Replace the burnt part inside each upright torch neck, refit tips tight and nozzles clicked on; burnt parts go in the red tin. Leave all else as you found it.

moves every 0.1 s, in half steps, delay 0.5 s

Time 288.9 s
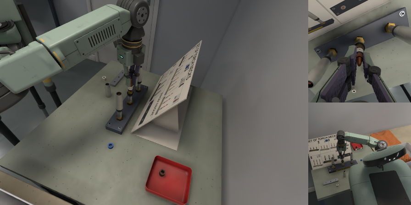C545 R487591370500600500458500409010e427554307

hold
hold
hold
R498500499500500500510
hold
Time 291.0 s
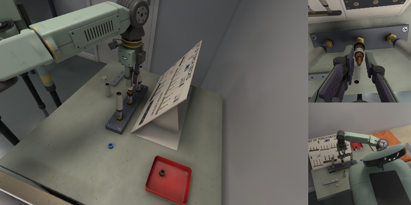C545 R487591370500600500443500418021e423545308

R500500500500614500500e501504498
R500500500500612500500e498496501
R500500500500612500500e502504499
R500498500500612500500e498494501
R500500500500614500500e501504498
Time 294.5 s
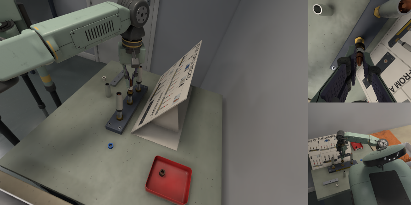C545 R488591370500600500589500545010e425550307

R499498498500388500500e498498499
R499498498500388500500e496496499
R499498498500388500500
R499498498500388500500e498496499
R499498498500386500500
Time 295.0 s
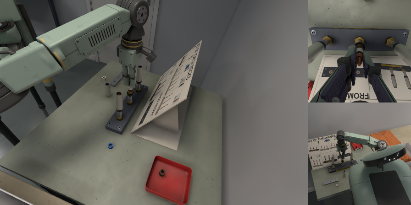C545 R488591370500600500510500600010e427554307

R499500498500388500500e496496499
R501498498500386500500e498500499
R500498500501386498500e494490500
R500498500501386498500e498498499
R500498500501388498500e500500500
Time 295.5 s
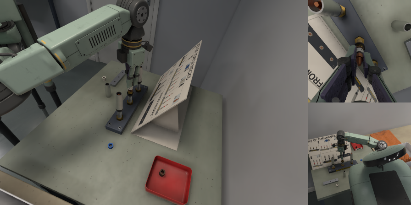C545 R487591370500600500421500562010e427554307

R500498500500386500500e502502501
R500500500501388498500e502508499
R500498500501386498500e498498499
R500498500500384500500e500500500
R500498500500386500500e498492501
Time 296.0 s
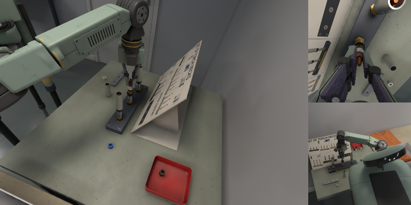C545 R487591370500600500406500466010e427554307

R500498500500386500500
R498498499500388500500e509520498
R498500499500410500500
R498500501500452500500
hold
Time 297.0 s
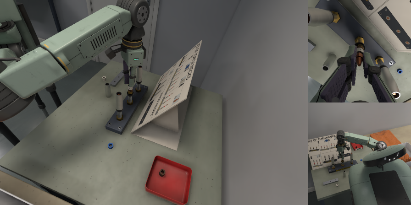C545 R488591370500600500547500412010e429557307

R500500500500508500500
R500500500500544500500
R500500500500584500500
R500500500500608500500
R500498500500612500500
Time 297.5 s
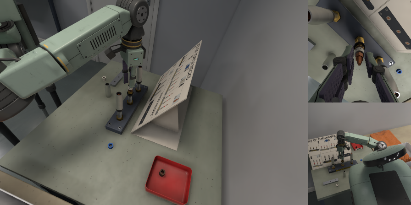C545 R487591369500600500547500412021e428557307

R500498500500614500500
R500500500500614500500e477454506
R500500500500612500500e489480503
R500500500502612501500
R502500501502612499500e501506498
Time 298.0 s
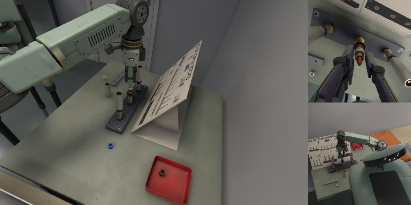C545 R487591370500600500479500402021e426551307

R501498498500614500500e498496499
R500500500500614500500e502506499
R500500500500614500500e498494501
R499502502500614500500e502504499
R500500500500614500500e498494501
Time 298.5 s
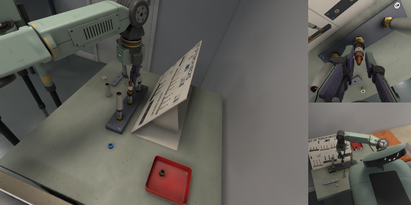C545 R488591370500600500406500465021e423545308

R500500500500612500500e502504501
R501498498500614500500e498494501
R500500500500612500500e502504499
R500500500500614500500e500500500
R500502500500614500500e504508499
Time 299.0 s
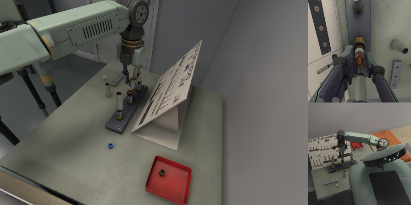C545 R487591370500600500415500553021e423545308

R500500500500614500500e500500500
R500500500500614500500e502502501
R500500500500612500500e498496501
R500500500500612500500e500500500
R500500500500616500500e498496499
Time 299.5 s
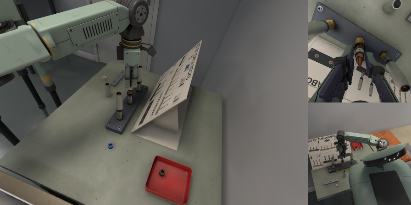C545 R487591369500600500509500600021e423545308

R500500500502616501500e504502501
R500500500500606500500
R500500500500566500500
R500498500500526500500
R500500500
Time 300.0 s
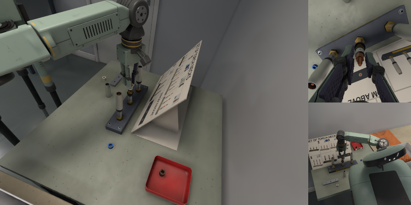C545 R487591370500600499584500554021e423545308

R500500500500500500479
hold
hold
hold
hold
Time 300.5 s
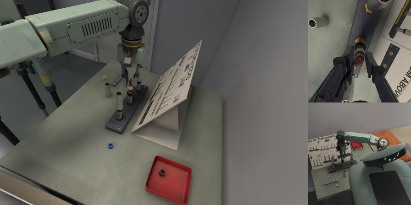C545 R487591370500600500600500496021e422543309

hold
hold
R498500499
R498500499499492502500e505510497
R498500499499456502500e512526493
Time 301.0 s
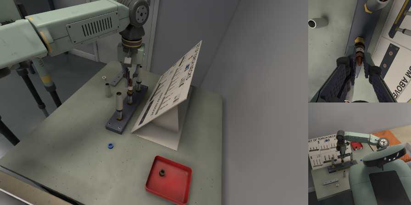C545 R488591370500600500600500496012e422543309

R498500499500414500500
R498500499500390500500
R498500499500388500500
R498500499500386500500
R498500499500384500500e507518498
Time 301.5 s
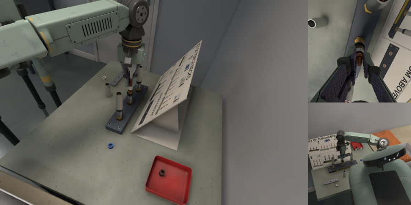C545 R488591370500600500600500501011e423545308

R498500499500384500500
R498500499500386500500e500500500
R499500498500384500500e498498499
R499500498498388499500e496492501
R499500498498386499500e498498499
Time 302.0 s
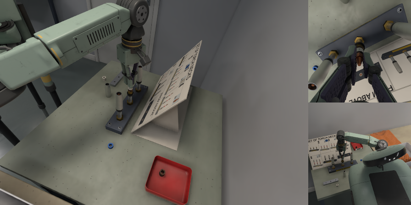C545 R488591370500600500558500582010e427553307

R499500498500388500500e501504498
R499500498500388500500e500500500
R499500498500384500500
R501500498500386500500e498498499
R501500498500386500500e500500500
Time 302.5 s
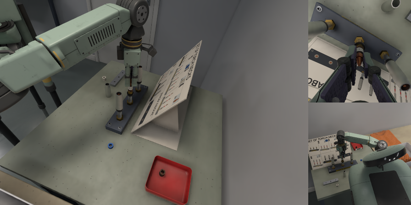C545 R488591370500600500460500592010e427553307

R500500500501388498500e494488500
R500500500500386500500
R500500500500388500500e500500500
R500500500501386498500e498500499
R500500500501386498500e494492498
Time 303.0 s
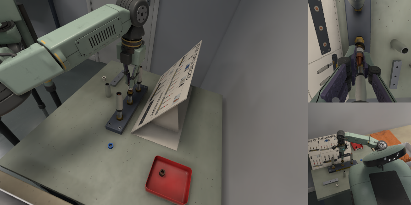C545 R487591370500600500401500516010e427554307

R500500500500386500500e499502498
R500500500500388500500e502506499
R500500500500386500500e498500499
R500500500500388500500
R498500499500394500500
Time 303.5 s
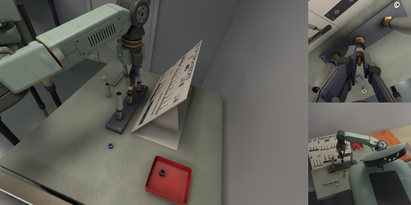C545 R487591370500600500433500425010e427553307

R498500499500430500500
R498500501500470500500
hold
hold
R498500499500502500510
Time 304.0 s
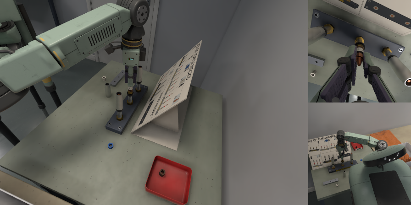C545 R488591369500600500526500404010e428556307

hold
hold
hold
R500500500502508501500
R499500502500544500500
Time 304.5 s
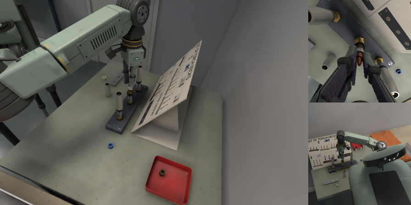C545 R488591370500600500547500412010e429557307

R500500500500586500500e485466502
R500500500500608500500
R500500500500612500500
R500500500500612500500
R500500500500612500500
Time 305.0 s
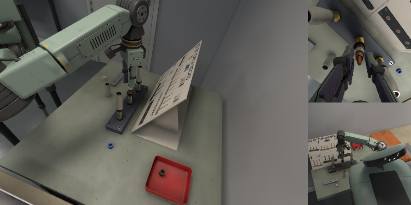C545 R487591370500600500536500407021e428556307

R500498500500614500500e489480503
R500500500500612500500e496494501
R502500501502614499500e501506498
R500500500500614500500e499500498
R500500500500612500500e501502498
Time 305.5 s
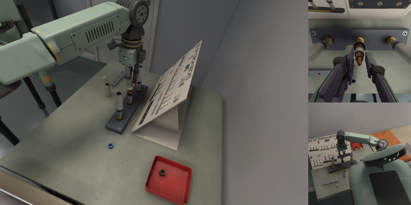C545 R487591370500600500450500413021e423546308

R500500500500614500500e498494501
R500500500500612500500e500502500
R500498500500612500500e498498499
R500500500500614500500e501502498
R500500500500614500500e498494501
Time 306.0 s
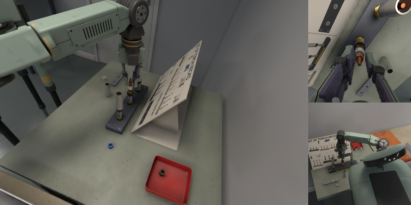C545 R487591370500600500400500506021e423545308

R500500500500614500500e500502500
R500500500500612500500e498496501
R500500500500614500500e501502498
R500500500500612500500e503508497
R500500500500612500500e502504499
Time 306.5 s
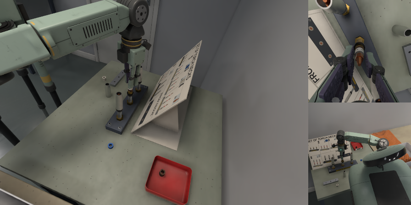C545 R487591370500600500451500587021e423545308

R500500500500614500500e500502500
R500500500500616500500e498496501
R500500500500614500500e500502500
R500500500500614500500e500498500
R500500500502604501500
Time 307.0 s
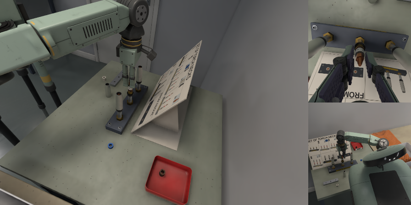C545 R487591370500600500538500593021e423545308

R500500500500570500500
hold
R500500500500504500500
R500500500502500501479
R500500500
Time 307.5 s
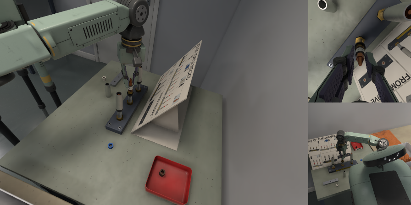C545 R487591370500600500600500508021e422544309

hold
hold
hold
hold
hold
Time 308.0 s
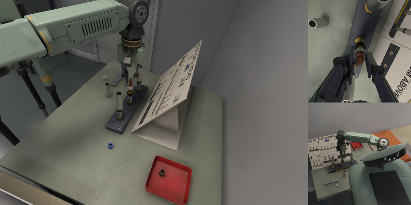C545 R487591370500600500600500496014e421543309

hold
R498500499499492502500
R498500499498456501500
R498500499498416499500
R498500499500396500500
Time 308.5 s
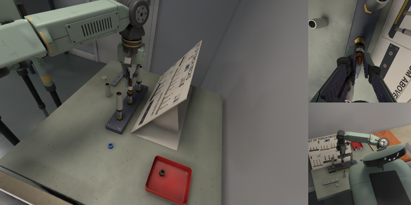C545 R488591370500600500600500496011e422543309

R498500499500390500500e521546492
R498500499500388500500
R498498499500390500500
R498498499500392500500e502508499
R498498499500390500500
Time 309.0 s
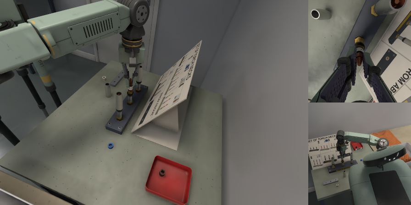C545 R488591370500600500591500542010e424547308

R498498499500390500500e498494501
R499498498500388500500
R499498498500392500500e496496499
R499498498500392500500e498496499
R499498498500392500500e496490501
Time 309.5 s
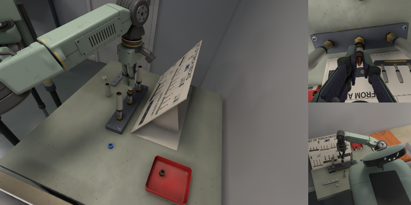C545 R488591370500600500525500597010e427554307

R499498498500392500500e499496502
R501498498500390500500e500502500
R501496498500388500500e498498499
R500496500501390498500
R500496500501390498500e498496499
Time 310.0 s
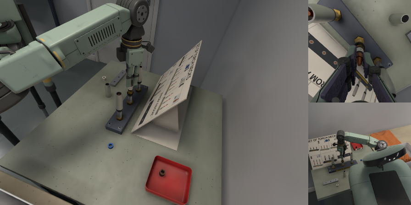C545 R487591370500600500434500575010e427553307

R500496500500392500500e500498500
R500496500501390498500e496496499
R500496500501390498500e498500499
R500496500500388500500e496492501
R500496500500390500500e498492501
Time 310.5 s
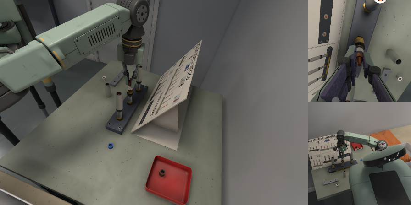C545 R487591370500600500402500478010e427554307

R500496500501400498500
R500496500501434498500
hold
R500500500499496502500
hold
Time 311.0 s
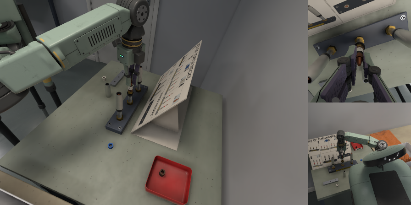C545 R487591370500600500464500407010e427553307

hold
R498486501
R496474505
R489470518
R480480532
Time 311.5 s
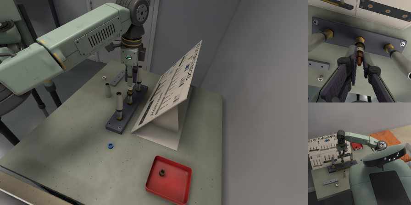C545 R487590370500600500493500400010e428555307

R468502551
R457524567
R450544579
R447550582
R446552584
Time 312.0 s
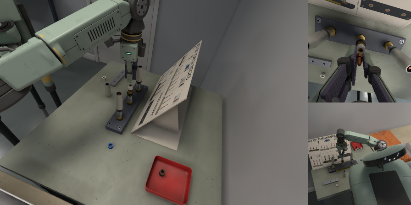C545 R486585372500600500492500400010e428552309

R446552584
R453550574
R461550562
R472548544
R481546530
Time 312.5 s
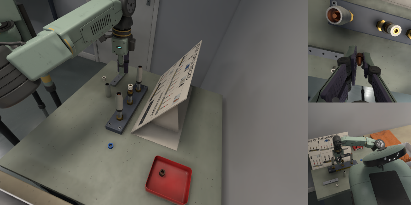C545 R474594390500600500492500400010e433552313

R489536516
R496526507
R499512502
hold
R500500500
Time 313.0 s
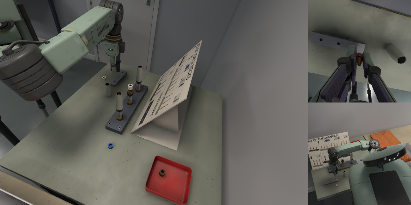C545 R464607406500600500492500400010e441554320

hold
R500502500e498494499
R501508498
R499516498
R500522500
R500522500
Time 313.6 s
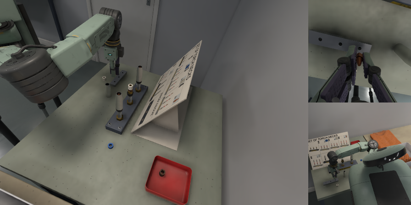C545 R463612408500600500492500400010e441556320

R500518500
R500512500
R500510500
R500508500
R500508500
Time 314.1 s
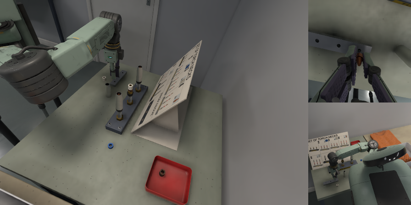C545 R463616408500600500492500400010e442557320

R500508500
R500508500
R500508500
R500510500
R500510500
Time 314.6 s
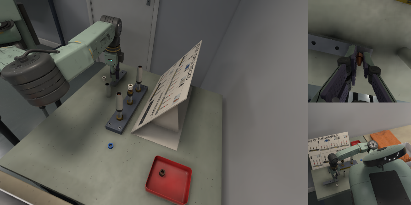C545 R463618408500600500492500400010e442558320

hold
hold
R500500500500500500515
hold
hold
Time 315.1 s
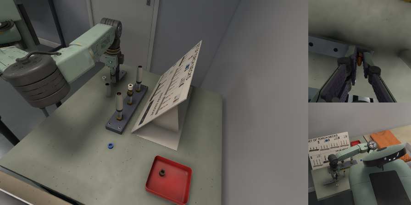C545 R463621408500600500492500400010e442559319

hold
hold
hold
R500480500
R501456498500500500506
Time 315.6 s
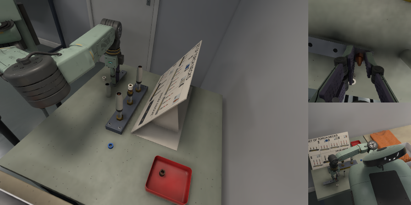C545 R463621408500600500492500400026e442559319

R507432490
R516420475
R531422453
R543430433
R550440421
R554442416
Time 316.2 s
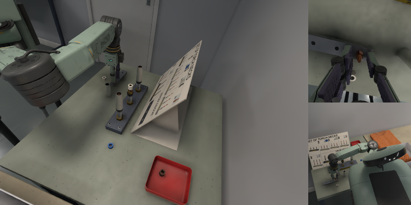C545 R464613407500600500492500400026e441556319

R553446418
R553446418
R547452424
R543462433
R534486449
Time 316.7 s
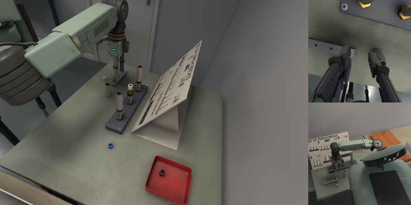C545 R474595390500600501492501400032e432553312

R526506462
R514520479
R505522491
R501516498
hold
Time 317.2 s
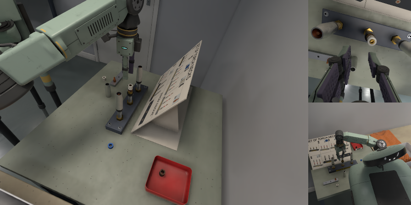C545 R486584372499600501492501400032e428552309

hold
hold
R500514500
R500528500
R500534500
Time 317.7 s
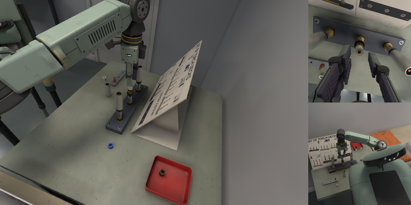C545 R487588369500600500492500400032e428554307

R500528500
R500520500
R500514500
hold
R500502500
hold
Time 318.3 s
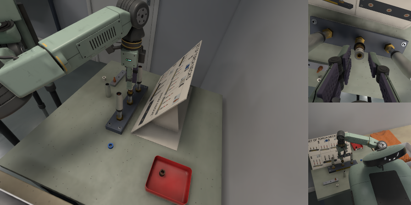C545 R487593370500600500492500400032e428557306

R500500500500500500480
hold
hold
hold
hold
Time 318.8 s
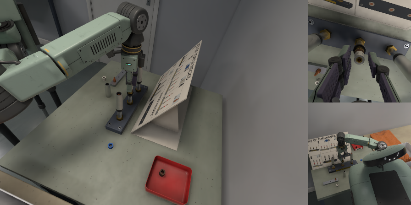C545 R487596370500600500492500400032e428558306

hold
hold
hold
hold
hold
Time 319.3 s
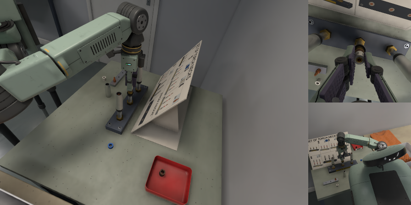C545 R487596369500600500492500400016e428558306

R500482500
R498462499
R491450495
R478456489
R458478479e461486478
R439506472e437486465
R430528467500500500500e422486460
R428542468e423502459
